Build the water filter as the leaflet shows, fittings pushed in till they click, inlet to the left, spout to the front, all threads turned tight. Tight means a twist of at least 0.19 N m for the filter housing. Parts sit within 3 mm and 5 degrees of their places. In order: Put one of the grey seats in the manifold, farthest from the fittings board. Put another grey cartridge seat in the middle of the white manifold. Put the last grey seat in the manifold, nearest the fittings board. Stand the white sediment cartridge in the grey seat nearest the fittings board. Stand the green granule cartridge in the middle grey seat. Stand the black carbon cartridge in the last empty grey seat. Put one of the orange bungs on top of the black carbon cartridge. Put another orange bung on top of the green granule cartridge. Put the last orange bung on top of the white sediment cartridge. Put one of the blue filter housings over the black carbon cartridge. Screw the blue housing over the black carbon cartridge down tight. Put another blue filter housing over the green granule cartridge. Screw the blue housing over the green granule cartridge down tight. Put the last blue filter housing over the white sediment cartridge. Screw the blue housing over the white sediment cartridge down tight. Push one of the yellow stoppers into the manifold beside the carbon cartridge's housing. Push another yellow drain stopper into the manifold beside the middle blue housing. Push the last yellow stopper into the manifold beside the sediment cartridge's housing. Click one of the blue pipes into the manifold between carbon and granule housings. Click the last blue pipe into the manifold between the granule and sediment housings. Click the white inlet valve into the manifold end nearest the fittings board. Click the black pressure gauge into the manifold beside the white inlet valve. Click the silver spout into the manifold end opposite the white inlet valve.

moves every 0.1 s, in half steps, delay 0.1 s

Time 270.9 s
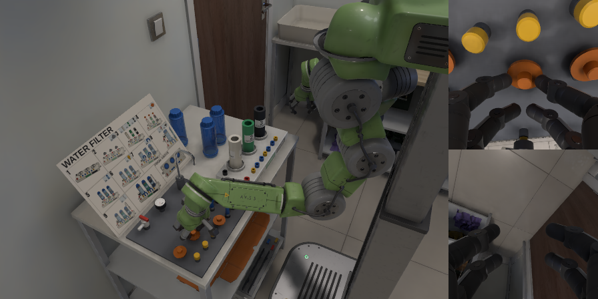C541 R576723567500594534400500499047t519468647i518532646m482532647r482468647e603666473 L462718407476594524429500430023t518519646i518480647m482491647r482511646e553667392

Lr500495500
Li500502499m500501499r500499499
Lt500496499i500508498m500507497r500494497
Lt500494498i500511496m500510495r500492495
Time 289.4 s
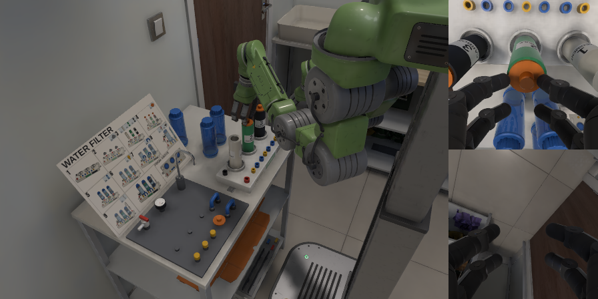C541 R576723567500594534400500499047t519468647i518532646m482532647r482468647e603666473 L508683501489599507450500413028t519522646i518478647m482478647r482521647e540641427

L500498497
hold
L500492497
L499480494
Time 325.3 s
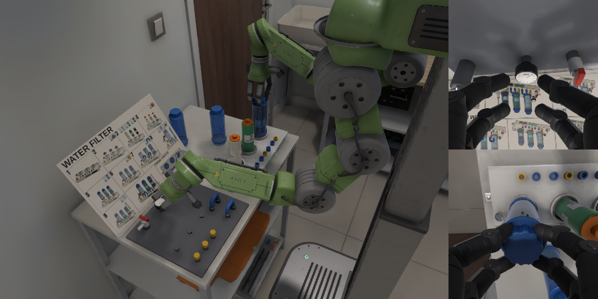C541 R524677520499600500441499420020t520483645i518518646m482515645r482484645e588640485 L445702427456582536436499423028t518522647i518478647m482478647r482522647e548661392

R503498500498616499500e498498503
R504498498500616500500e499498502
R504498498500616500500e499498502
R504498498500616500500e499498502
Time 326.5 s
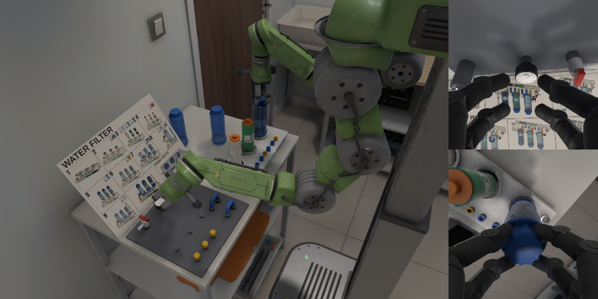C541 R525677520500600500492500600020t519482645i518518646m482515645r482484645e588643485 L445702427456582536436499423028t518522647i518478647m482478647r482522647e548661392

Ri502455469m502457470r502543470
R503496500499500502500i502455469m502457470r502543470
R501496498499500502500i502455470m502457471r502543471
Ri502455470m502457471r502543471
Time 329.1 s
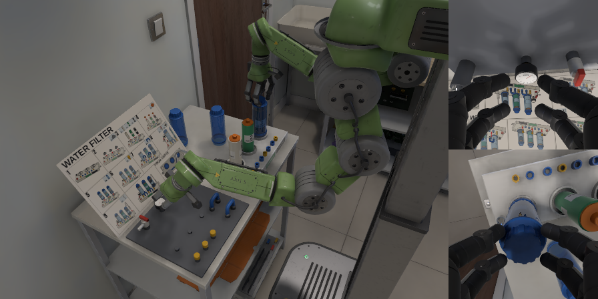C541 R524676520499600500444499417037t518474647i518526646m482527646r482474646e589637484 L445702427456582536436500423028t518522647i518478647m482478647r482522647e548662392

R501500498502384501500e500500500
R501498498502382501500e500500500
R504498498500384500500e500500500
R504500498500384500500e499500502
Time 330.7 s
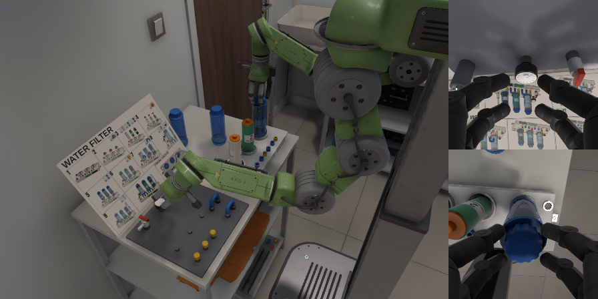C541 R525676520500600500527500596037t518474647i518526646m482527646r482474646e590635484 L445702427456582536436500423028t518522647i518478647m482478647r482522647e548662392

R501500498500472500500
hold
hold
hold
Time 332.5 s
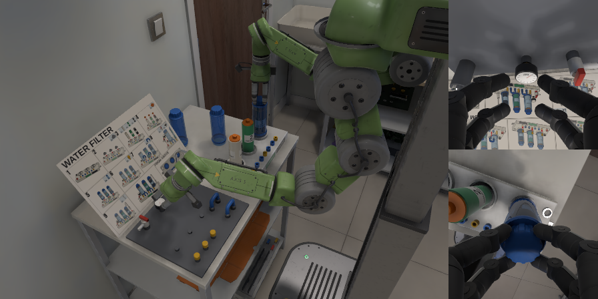C541 R525677520500600500517500599021t519481645i518518645m482515645r482484646e590635484 L445702427456582536436499423028t518522647i518478647m482478647r482522647e548662392

R501498498500574500500t499524488i500464480m500465479r500536479
R501498498500598500500t499523489i500465481m500466480r500535480
R501498498500610500500t499526487i500461477m500462476r500539476
R501498498500616500500t499529484i500458473m500458472r500542472e496510502
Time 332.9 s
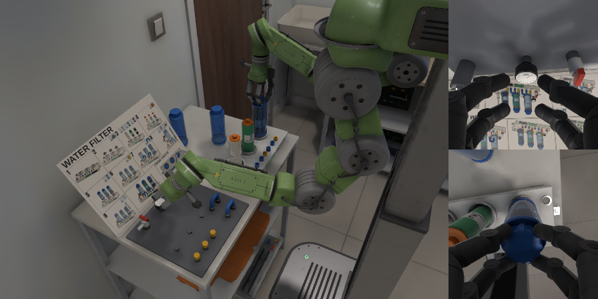C541 R525677520500600500576500565021t519482645i518518645m482515645r482484645e589639485 L445702427456582536436500423028t518522647i518478647m482478647r482522647e548662392

R501498498502616501500t499531483i500456471m500457470r500544470e500502500
R500498500502616501500e500498500
R502498501500618500500
R502498501500618500500e498504503
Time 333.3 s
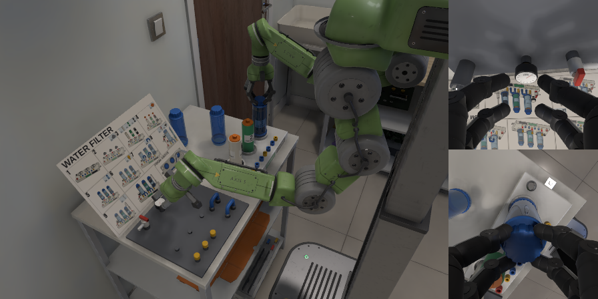C541 R524677519500600500600500496020t519482645i518518645m482515645r482484645e588639485 L445702427456582536436500423028t518522647i518478647m482478647r482522647e548662392

R502498501500616500500e500498500
R503498500502616501500e500498500
R503498500502618501500e499498502
R503498500500618500500e498498503
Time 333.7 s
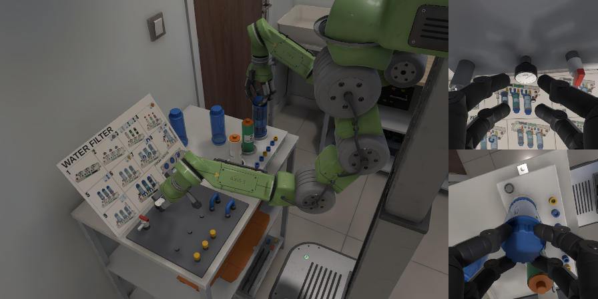C541 R524677520500600500562500421020t519482645i518518645m482515645r482484645e588640485 L444703427456582536436500423028t518522647i518478647m482478647r482522647e548661392

R504498501500618500500e498500503
R504498501500616500500e498500503
R504498501500616500500e498498503
R504498501500618500500e498496503
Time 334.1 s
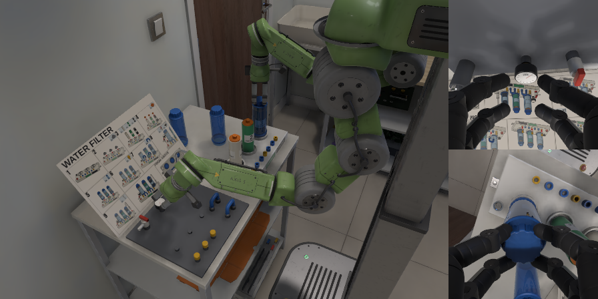C541 R524677520500600500480500402020t519482645i518518645m482515645r482484645e588640485 L444702427456582536436500423028t518522647i518478647m482478647r482522647e548662392

R506498499498618499500e498498503
R504498498498616499500e498496503
R504498498500616500500e499496502
R504498498500616500500e499498502
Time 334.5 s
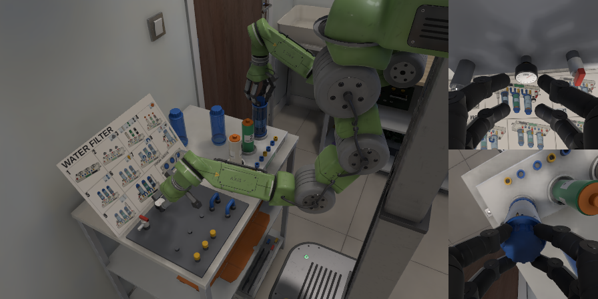C541 R524677520499600500408500461020t519482645i518518645m482515646r482485645e588640485 L444702427456582536436499423028t518522647i518478647m482478647r482522647e548661392

R504498498498616499500e498498503
R504498498498618499500e498498503
R504498498500618500500e499500502
R504498498499616502500e499500502
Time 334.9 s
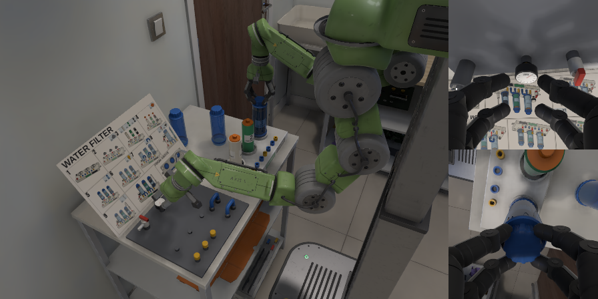C541 R524677520500600500406500535020t519482645i518518645m482515645r482485645e588640485 L445702427456582536436499423028t518522647i518478647m482478647r482522647e548661392

R502498497499616502500e499498502
R502498497497616500500
R502498497499606502500
R501498498499590502500
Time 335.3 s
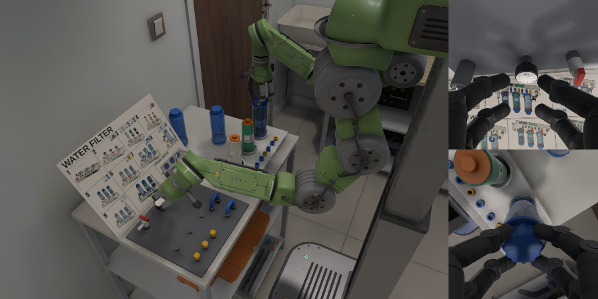C541 R525677520500600500464500593020t519482645i518518645m482515645r482485645e588641485 L445702427456582536436499423028t518522647i518478647m482478647r482522647e548662392

R501498498500560500500
R501498498500526500500
R501498498499506502500t499528485i501458474m501459473r501541473
Rt499522490i501465481m501466481r501534481
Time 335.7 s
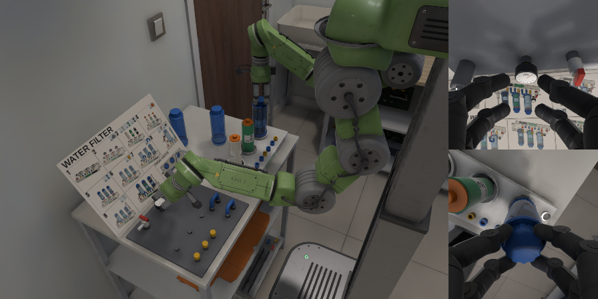C541 R525677520500600500500500600020t519482645i518518645m482515646r482485645e588643485 L445702427456582536436500423028t518522647i518478647m482478647r482522647e548662392

Rt499524488i501463479m501464478r501536478
Rt499513495i501479492m501480491r501520491
Rt500501500i500499500m500499500r500501500
R501498498500502500500t500499500i500501500m500501500r500499500
Rt500499500i500501500m500501500r500499500
R501498498500500500500t500499499i500501499m500501499r500499499
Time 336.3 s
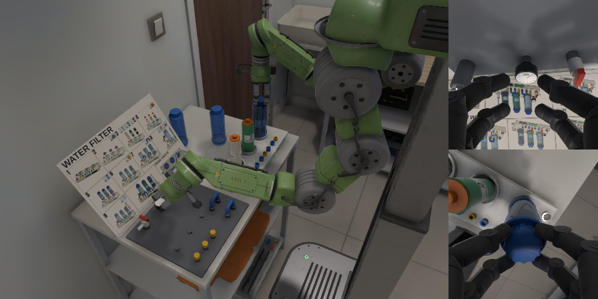C541 R525677520500600500500500600024t519480646i518520646m482517646r482483646e588643485 L445702427456582536436499423028t518522647i518478647m482478647r482522647e548662392

R503498500499496502500t500498500i500501500m500502500r500498500
R503498500499480502500t500494500i500504500m500508500r500492500
R502500501500456500500t499494501i500505501m500509501r500490501
R500500500502430501500m500506501r500493501
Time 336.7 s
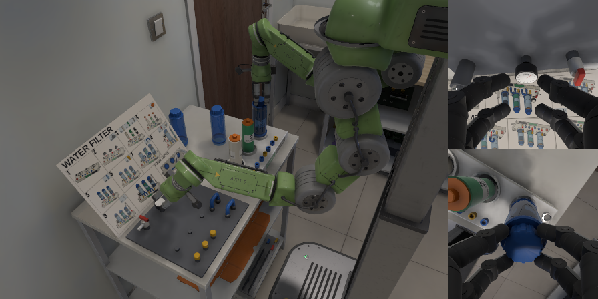C541 R525677520499600499495500600030t519477646i518523646m482521646r482480646e588642485 L445702427456582536436500423028t518522647i518478647m482478647r482522647e548662392

R501498498502404501500t500500501m500502500r500498500
R503498500502390501500e508474496 Le500502500
R502500501500384500500
R500500500500384500500e499488502
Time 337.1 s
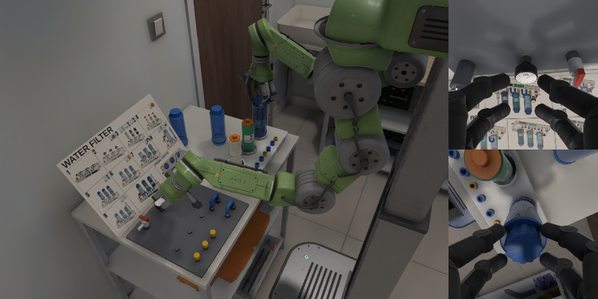C541 R525677520499600500435500576037t519474647i518526647m482526647r482474646e589639484 L445702427456582536436500423028t518522647i518478647m482478647r482522647e548662392

R500500500502384501500t500499500
R500498500502384501500e500502500 Le500494500
R501498498502384501500
R501498498502384501500e497502500
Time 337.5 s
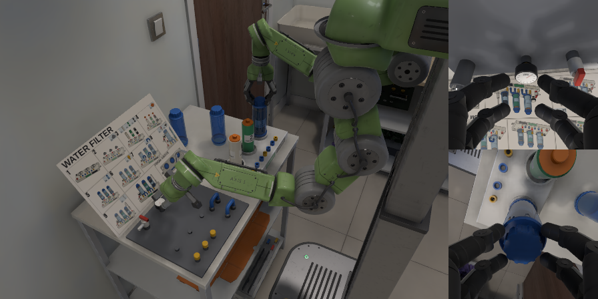C541 R524677520499600500400499500037t519474647i518527647m482526646r482474646e589637484 L444702427456582536436500423028t518522647i518478647m482478647r482522647e548662392

R501500498500382500500e496504502
R501500498500384500500e496502502
R501498498500384500500e499498502
R501500498502384501500e499500502
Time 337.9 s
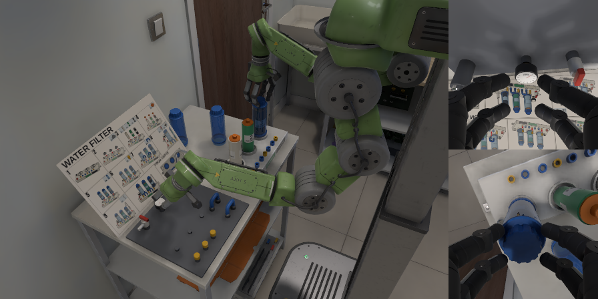C541 R524677520499600499435499424037t519473647i518527647m482526646r482474646e589637485 L445702427456582536436500423028t518522647i518478647m482478647r482522647e548662392

R501498498502384501500e499500502
R502498497502382501500
R504498498502384501500e501496498
R504500498502384501500e499506502 Le500496500
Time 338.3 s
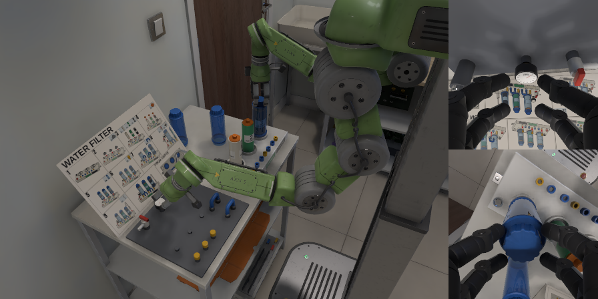C541 R524677520499600499516499401037t519473647i518527647m482526646r482474646e589637484 L445702427456582536436500423028t518522647i518478647m482478647r482522647e548662392

R503500500500382500500e496506502
R503498500500384500500e496502502
R504500498502384501500
R504498498502384501500e502498497
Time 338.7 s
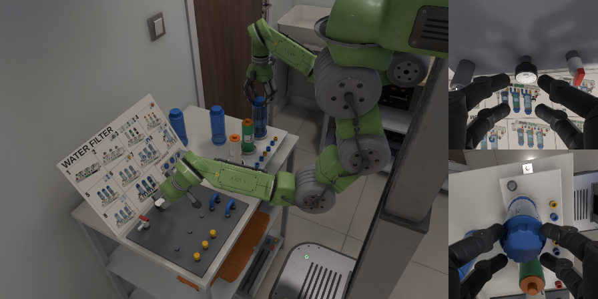C541 R524677520500600499585499448037t519473647i518527647m482526646r482474646e589637485 L445702427456582536436499423028t518522647i518478647m482478647r482522647e548661392

R504498498502384501500e501500498
R503498500502384501500e500500500
R503498502502384501500e501498498
R503500502500382500500e500500500
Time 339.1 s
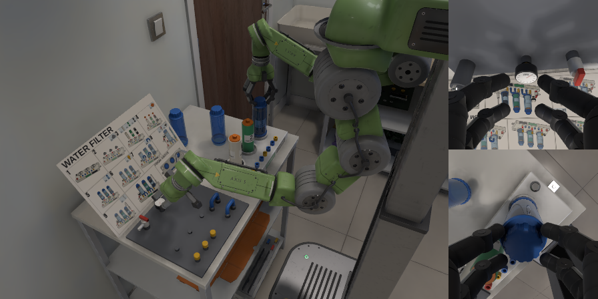C541 R525677519500600500592500540037t519473647i518527647m482526646r482474646e590637484 L445702427456582536436500423028t518522647i518478647m482478647r482522647e548662392

R502500501500382500500e500498500
R503500500502394501500e500498500
R503498500502414501500
R503498500500442500500
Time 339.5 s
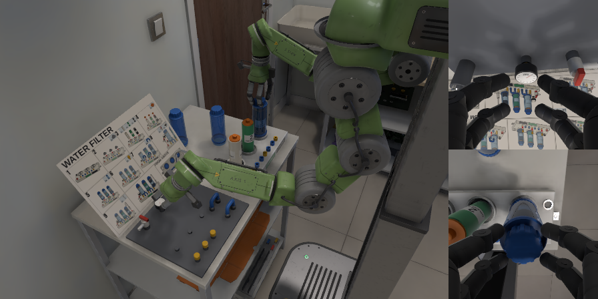C541 R525677520500600500541500591037t519473647i518527647m482526646r482474646e590636484 L444702427456582536436499423028t518522647i518478647m482478647r482522647e548661392

R503498500500472500500
hold
hold
Rt500503500i500497500m500498500r500502500
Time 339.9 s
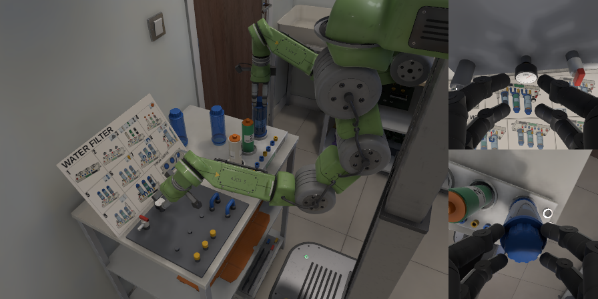C541 R525677520500600500515500599037t519473647i518526647m482526646r482474646e590635484 L445702427456582536436500423028t518522647i518478647m482478647r482522647e548662392

Rt500505500i500494500m500496500r500504500
Rt500505500m500496500
Rt500505500i500494500m500496500r500504500
Rt500505500i500494500m500496500r500504500
Rt499500500i500499500m500496501r500504501
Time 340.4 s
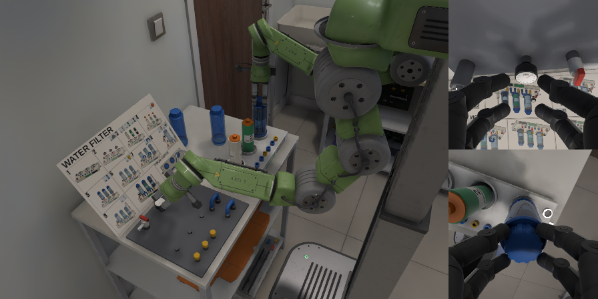C541 R525677520500600500515500599027t519479647i518521647m482522646r482478646e590635484 L445702427456582536436500423028t518522647i518478647m482478647r482522647e548662392

Ri500500499m500496500r500504500
Rm500495500r500505500
Rt500507498i500489497m500491497r500508497
Rt500520492i500471488m500474488r500525488
R503500500500504500500t500527487i500462480m500465480r500535480
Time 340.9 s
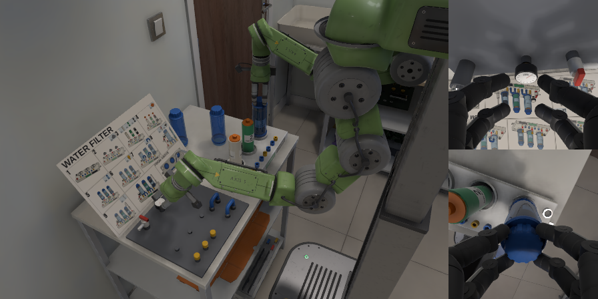C541 R525677520500600500515500599025t518479647i518521647m482518647r482482647e590635484 L445702427456582536436500423028t518522647i518478647m482478647r482522647e548662392

R503498500500528500500i500464481r500533482
R501498498500556500500i500464481r500533482
R501498498500584500500t499525488i500464480m500466481r500534481
R501498498500604500500t499527486i500461477m500464478r500536478
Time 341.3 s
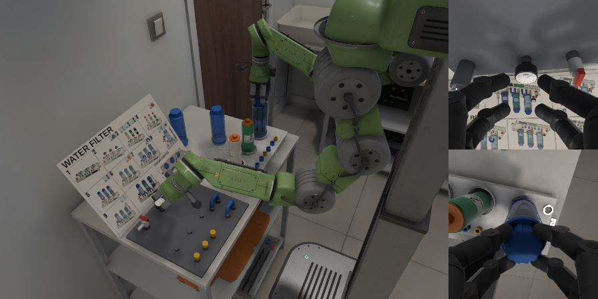C541 R525677520500600500536500593020t519482646i518518646m482516646r482484645e590636484 L445702427456582536436500423028t518522647i518478647m482478647r482522647e548662392

R501498498500614500500t499530484i500458474m500460475r500540475
R501498498500614500500t499533481i500454469m500457470r500544470e495512503
R501498498500612500500e497502500
R501498498500614500500e498498503
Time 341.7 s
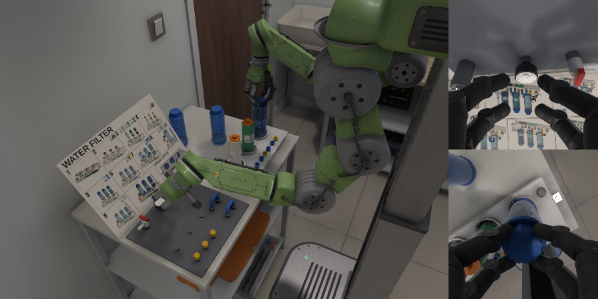C541 R525677520500600500592500540020t519482646i518518646m482515646r482484645e589640485 L445702427456582536436500423028t518522647i518478647m482478647r482522647e548662392

R500498500500614500500e498498503
R500498500500614500500e498500503
R500498500500614500500e499500502
R500498500500614500500e499500502
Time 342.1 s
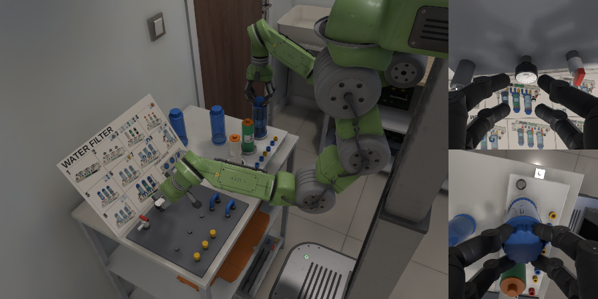C541 R524678520500600499591500458019t519483645i518518646m482515646r482484645e588640485 L445702427456582536436499423028t518522647i518478647m482478647r482522647e548662392

R500498500500614500500e499500502
R502498501500614500500e499500502
R502498501500614500500e500498500
R502498501501614498500e499498502
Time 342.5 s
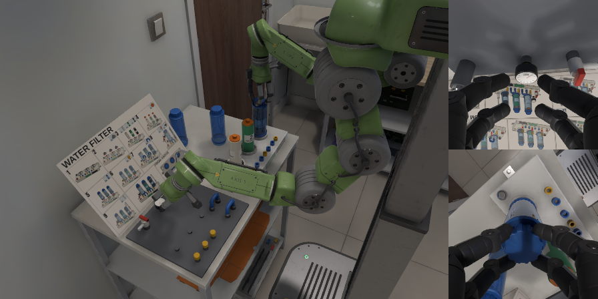C541 R524678520500600499529499404019t519483645i518518646m482516646r482484645e588640485 L445702427456582536436499423028t518522647i518478647m482478647r482522647e548662392

R502498501501614498500e498498503
R502498501500614500500e499498502
R503498500500616500500e499498502
R503498500500614500500e500498500
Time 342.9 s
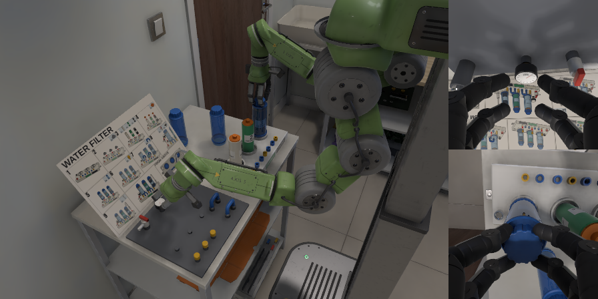C541 R524678520500600500448500415019t519483645i518518646m482516646r482484645e588640485 L445702427456582536436500423028t518522647i518478647m482478647r482522647e548662392

R503498500500614500500e500498500
R503498500500614500500e499498502
R503498500498614499500e499498502
R503498500497610500500e500498500
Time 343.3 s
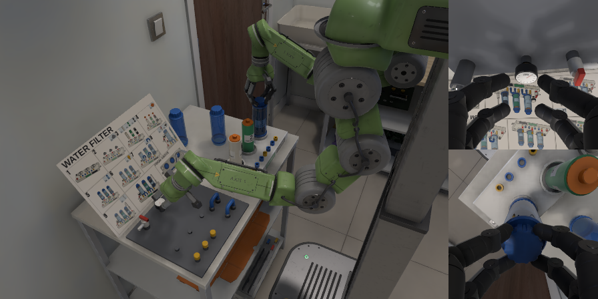C541 R524678520500600500402500482019t519483645i518518646m482515646r482484645e588640485 L445702427456582536436499423028t518522647i518478647m482478647r482522647e548662392

R503498500500596500500e500500500
R503498500500576500500
R503498500500562500500e500498500
R503498500499552502500
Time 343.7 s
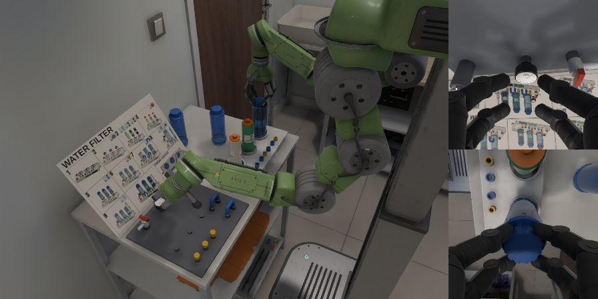C541 R525678520500600500413500550019t519483645i518518646m482515646r482484645e588641485 L445702427456582536436500423028t518522647i518478647m482478647r482522647e548662392

R503498500499548502500
R503498500500546500500
R503498500500546500500
R503498500499548502500
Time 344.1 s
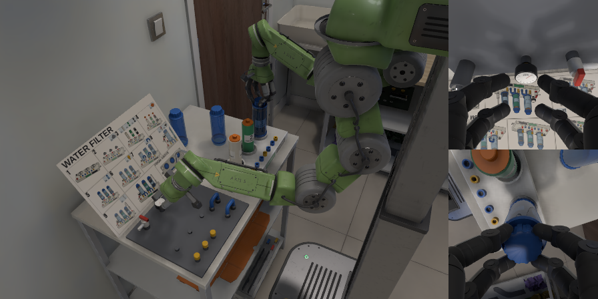C541 R525678520500600500437500578019t519483645i518518646m482515646r482484645e588641485 L445702427456582536436500423028t518522647i518478647m482478647r482522647e548661392

R503498500499548502500
R503498500500546500500
R503498500500536500500
R501498498499524502500
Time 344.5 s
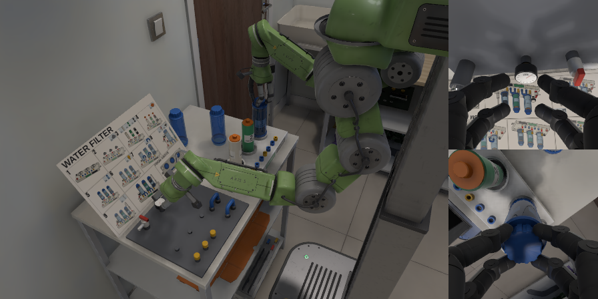C541 R525678520500600500467500594020t519482645i518518646m482515646r482484645e588643485 L445702427456582536436500423028t518522647i518478647m482478647r482522647e548661392

R503500500500492500500
hold
hold
hold
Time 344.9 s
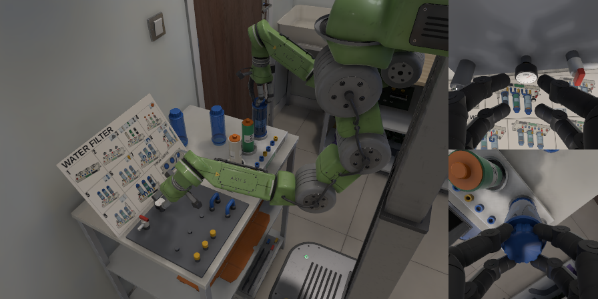C541 R525678520500600501465499594019t520483645i518518646m482515646r482485645e588643485 L445702427456582536436499423028t518522647i518478647m482478647r482522647e548661392

hold
Rt499517493i500474488m500476488r500525488
R503498500t500501500i500499500m500499500r500501500
Rt500499500i500501500m500501500r500499500
Rt500499500i500501500m500501500r500499500
Rt500499500i500502500m500501500r500499500
Rt500498500i500502500m500501500r500498500
Rt499490500i500509500m500511500r500489500
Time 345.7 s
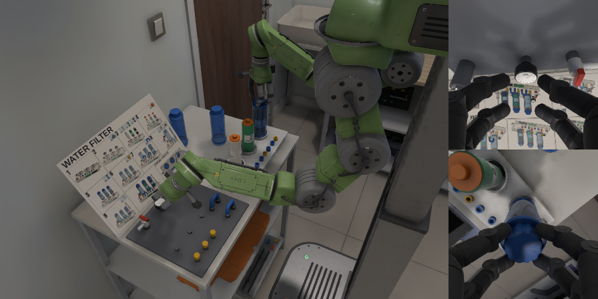C541 R525678520500600500467500594025t520480646i518521647m482518646r482482646e588643485 L444702427456582536436500423028t518522647i518478647m482478647r482522647e548661392

Rt499482500i500516500m500520500r500481500
Rt499482500i500518499m500521500r500480500
Rt499491500i500511500m500512500r500488500
Ri500504500
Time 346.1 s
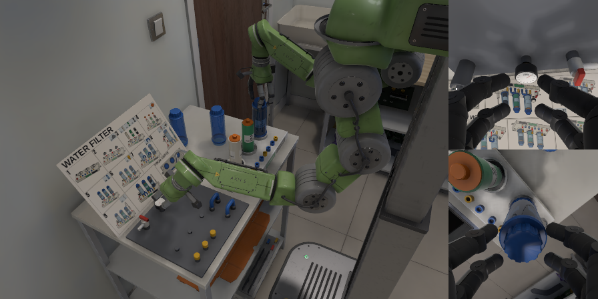C541 R525678520500600500467500594060t519461646i518537646m482537647r482463646e588643485 L445702427456582536436499423028t518522647i518478647m482478647r482522647e548661392

hold
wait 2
R501492498
R501482498500496500500
R496476499502482497500
